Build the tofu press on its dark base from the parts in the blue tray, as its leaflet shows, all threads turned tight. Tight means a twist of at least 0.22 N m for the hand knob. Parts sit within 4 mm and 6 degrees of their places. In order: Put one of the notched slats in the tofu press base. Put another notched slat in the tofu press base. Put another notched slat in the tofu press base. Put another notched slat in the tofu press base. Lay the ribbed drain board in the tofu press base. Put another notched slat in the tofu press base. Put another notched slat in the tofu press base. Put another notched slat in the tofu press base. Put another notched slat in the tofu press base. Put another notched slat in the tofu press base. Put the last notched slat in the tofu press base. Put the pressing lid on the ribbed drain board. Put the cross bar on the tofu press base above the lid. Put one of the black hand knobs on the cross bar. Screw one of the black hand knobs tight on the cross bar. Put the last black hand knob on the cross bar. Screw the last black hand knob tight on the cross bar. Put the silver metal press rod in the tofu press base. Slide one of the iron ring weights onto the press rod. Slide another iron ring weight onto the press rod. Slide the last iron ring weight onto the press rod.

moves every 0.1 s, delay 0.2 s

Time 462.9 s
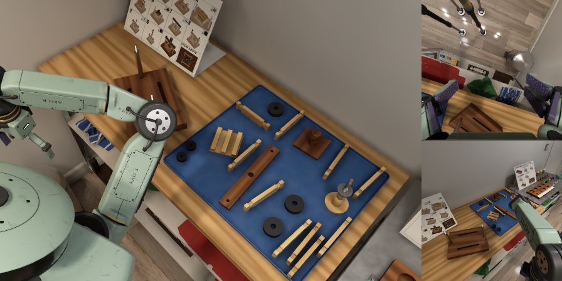C555 R385705386500600499409500541120e470677389

hold
R500497500
R500490500e500491500
R500482500e500482500
R500476500e500477500
R500474500e499476499
R500475500e499477499
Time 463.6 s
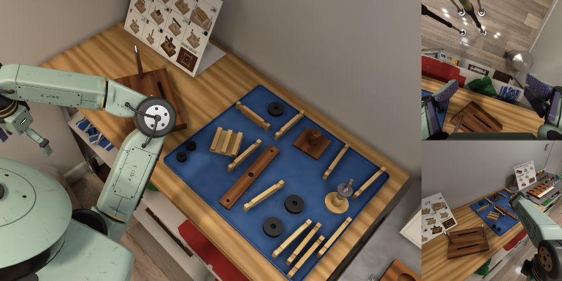C555 R385699386500600500409500541120e469673389

R500479500e500479500
R500485500e501481501
R500493500e502489501
hold
hold
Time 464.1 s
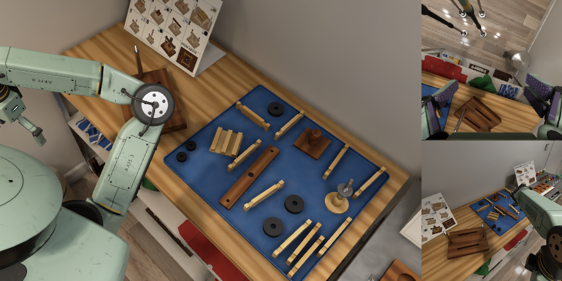C555 R385688386500600500409500541120e469661389

hold
hold
B501500499
B506500491
B517500476
B530499459
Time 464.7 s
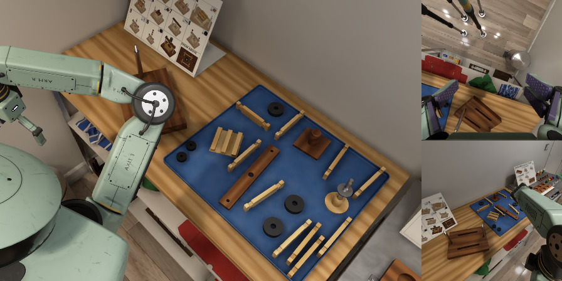C555 R386689386500600500409500541120e470661389

B541498445
B547497436
B549497432
B548497433
B543498440
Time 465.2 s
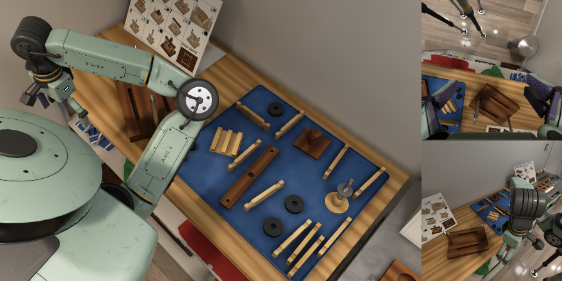C555 R415689404500600500417500556120e495661392

B535499451
B524499466
B511500484
hold
hold
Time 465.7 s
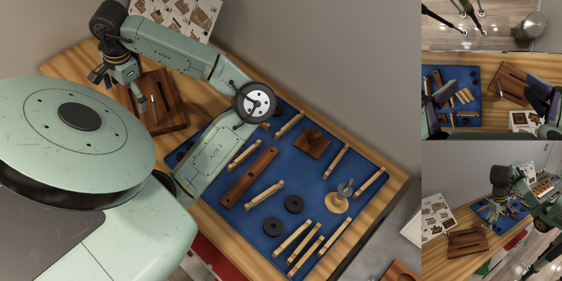C555 R449689417499600499429500570120e527661391

hold
hold
hold
hold
R516506503500500500460
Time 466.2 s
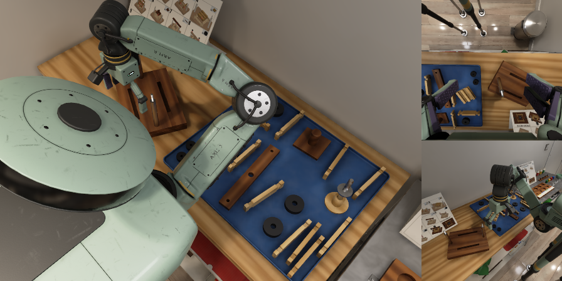C555 R448689417500600500429500570120e528661390

R533513507500500500460
R546519511500500500460
R550520512500500500460e531523474
R553521512500500500460e529514463
R553521512500500499460e525505457
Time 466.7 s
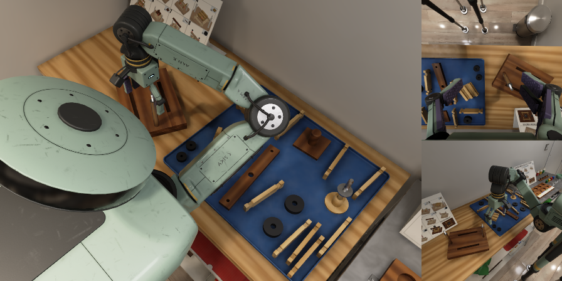C555 R462694420499600500428500570104e536668387

R553521512500500499460e521508461
R553521512500501499460e517506462
R553521512500501499460e515510468
R553520512501500499460e511507470
R553521512e509506472
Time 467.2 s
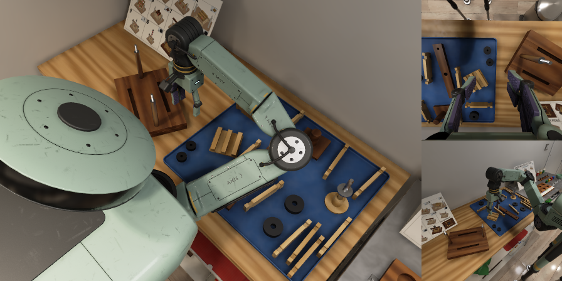C555 R490706427499600499429500570059e548674367

R553521512e508510478
R552520512e505506482
R553521513e503502483
R554521513e503504488
R554521513
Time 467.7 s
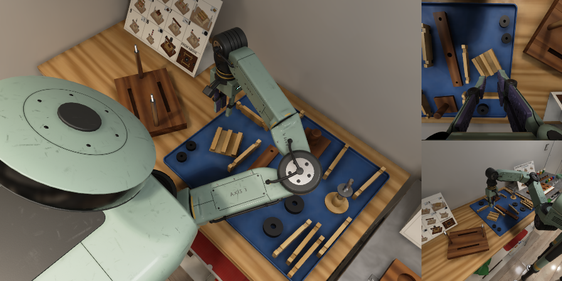C555 R517717433499600499429500570023e553679354

R553521513
R552521513
R554521513
R552521513
R553521513
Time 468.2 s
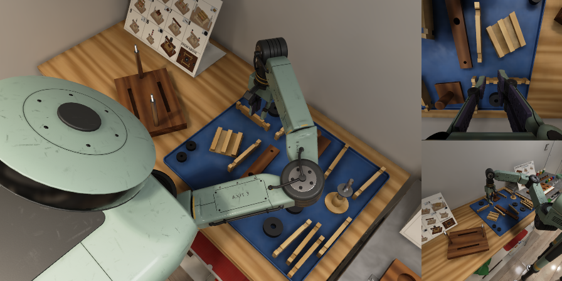C555 R545728439499600500429500570023e556685351

R549521513
R539520510
R526518507
R513511505
hold
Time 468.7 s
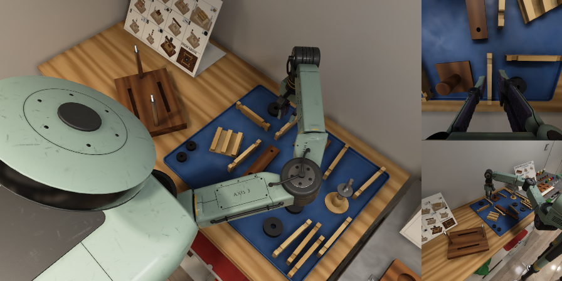C555 R569739444499600500429500570023e557691356

R500500501500501499500
hold
hold
hold
hold
R499506501
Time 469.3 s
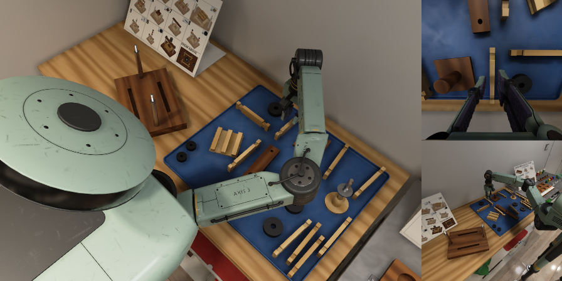C555 R571741445500600500429500571023e557693357

R499512501
R499518501
R500519500
R500516500
R500512500
R500506500
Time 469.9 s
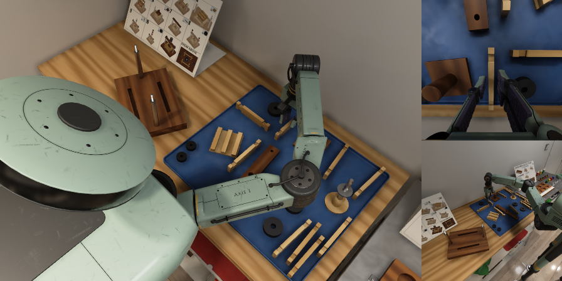C555 R571747446500600500429500571023e557696357

hold
hold
R500500500501500500477
hold
hold
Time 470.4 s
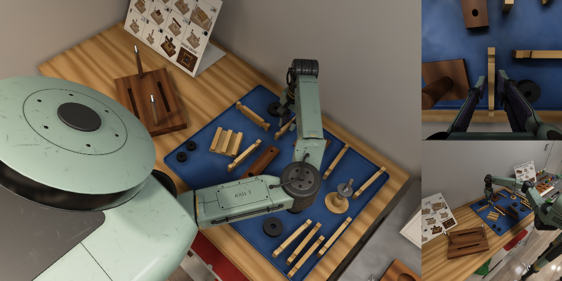C555 R571750446500600500429500571023e557697356

hold
hold
hold
hold
hold
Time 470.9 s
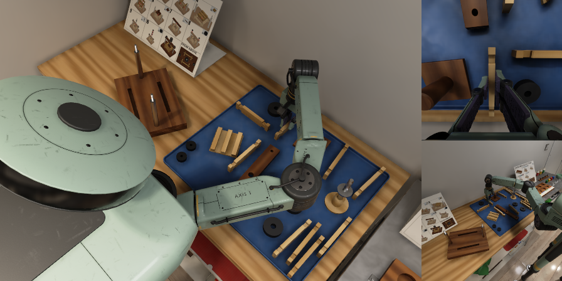C555 R571751445500600501429500571011e557698356

R500497500
R499484500
R496470501500499500500
R486462503500496500500
R474466506499492500500
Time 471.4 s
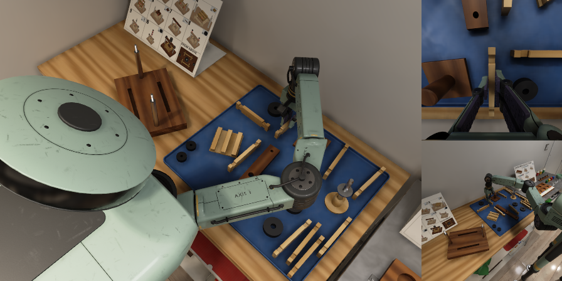C555 R571746446500600501429499571011e557696356

R461477510499488500500
R452489512500486500500
R448497513500484500500
R446500513500484501500
R447500513500484501500
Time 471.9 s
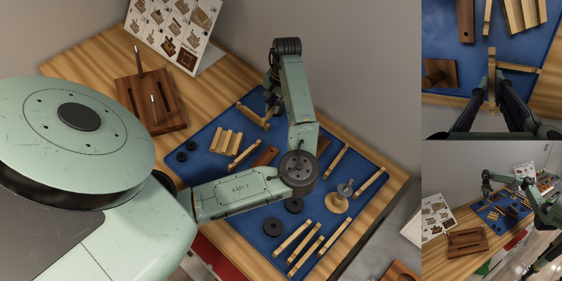C555 R553734450501600501417500556011e555689360

R447500513500484501500
R446500514500484500500
R446500514500484500500
R446500513500484500500
R448500513500485501500
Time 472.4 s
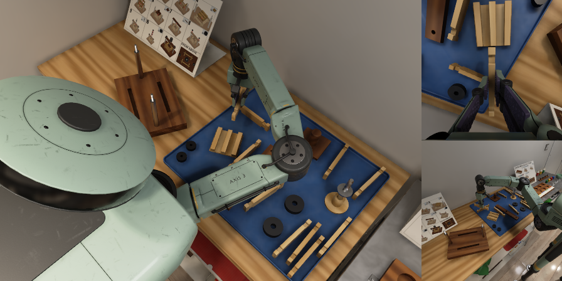C555 R525734457500600500405500530011e552688370

R447500513500484501500
R446500514500484501500
R447500513500484500500
R447500513500485500500
R447500513500484500500
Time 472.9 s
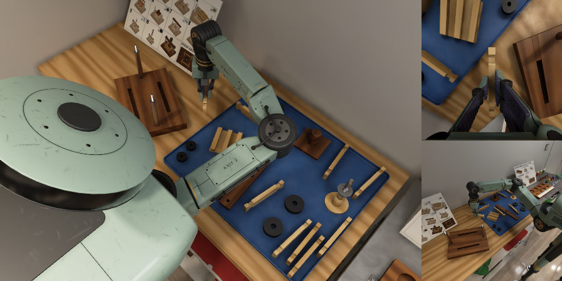C555 R500734463500600500400500505011e545688386

R447501513500484501500
R450503513500485501500
R454505511501487500500
R467512508501490500500
R480517505501494500500
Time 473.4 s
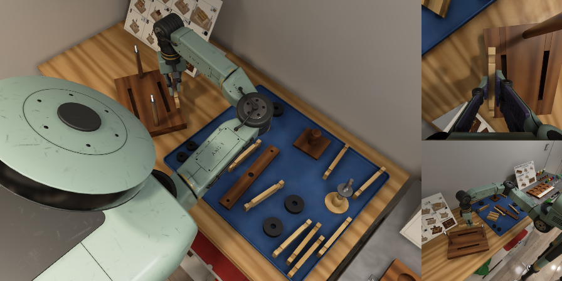C555 R470735470500600499403500475011e532687403

R493514502500498501500
hold
R500500500
hold
hold
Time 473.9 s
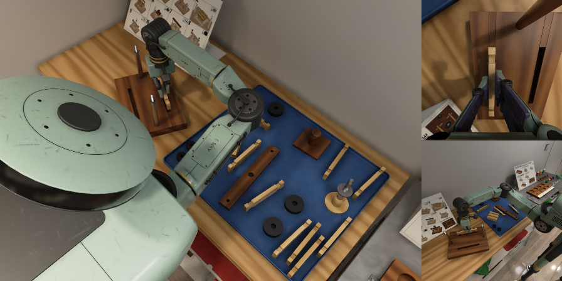C555 R463740472500600500405500467011e527690408

hold
R501503500501500504500
R501506500501500507500
R501507500
R500506500500500502500
R501504500
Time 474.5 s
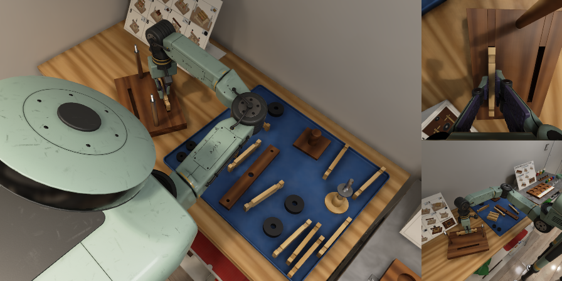C555 R463741472494600501406494467011e529692407

R503503500
R503502499500500499500
R500502498500500497500
R499504499500500495500
R498506501499500494500
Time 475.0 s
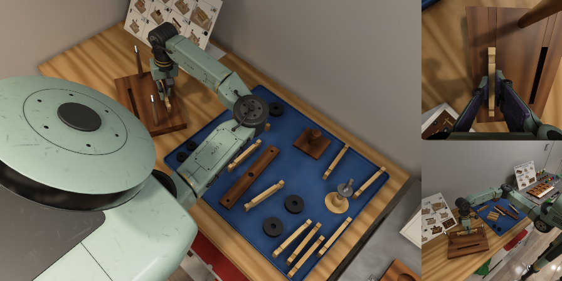C555 R464743472493600501406494467011e530694406

R499508501
R499506501
R500504500
R500502500
hold
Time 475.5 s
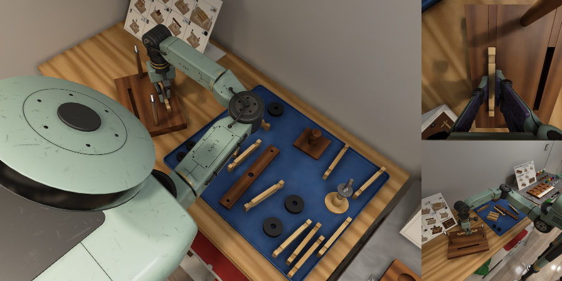C555 R463746472500600500405500467011e527693408

hold
R500500500500500500512
hold
hold
hold
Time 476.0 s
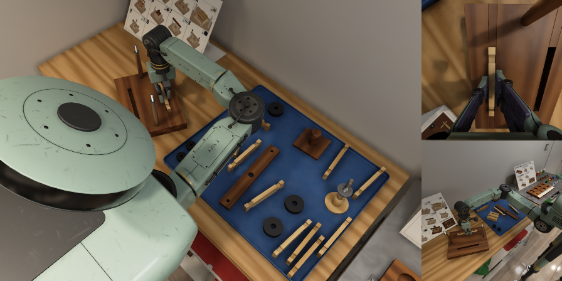C555 R463747472500600500405500467015e527693408

R500498500
R500486499
R502473497500501500500
R509470490500504500500
R517476481500508500500
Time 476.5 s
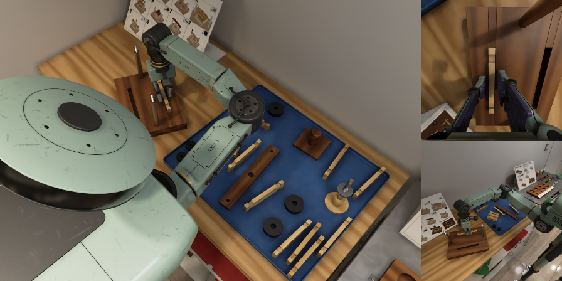C555 R463743472499600500405500467023e527692408

R525488471500512500500
R531496463500514500500
R535500458499516500500
R536501457499516500500
R536502458499516500500
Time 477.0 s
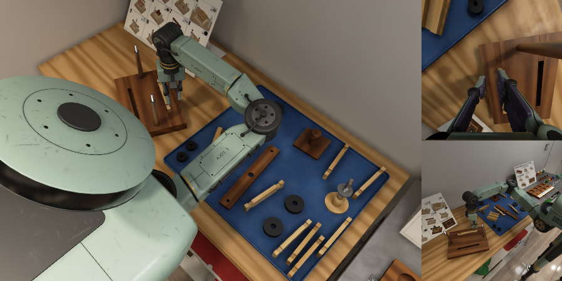C555 R475735458500600501401500485023e537687397

R536502458499516500500
R535502458499516500500
R535503458499516500500
R536503458499517500500
R535502458499517500500
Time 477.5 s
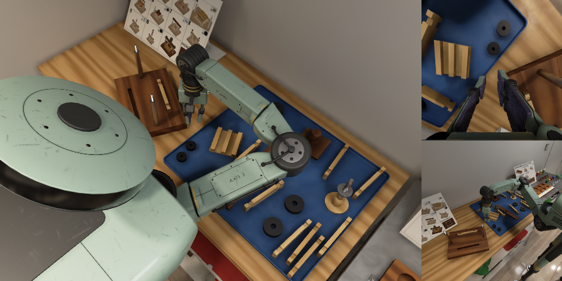C555 R493735437500600501401500514023e551687372

R534502459499516500500
R536503458499516500500
R536503458499516500500
R535502458499516500500e494497437
R535502459499516500500e487489436
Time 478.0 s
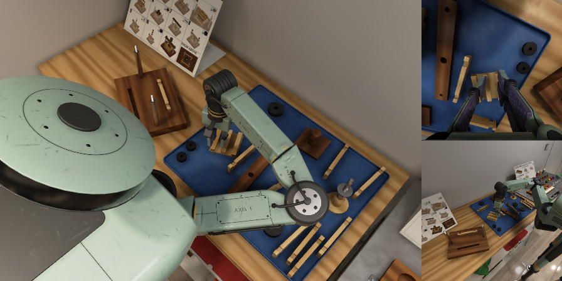C555 R511736415500600501410499543023e558690341

R535502459499516500500e484494439
R535502458499516500500e482503442
R534502459500515500500
R534502461499515499500
R532503463499514499500e476499458
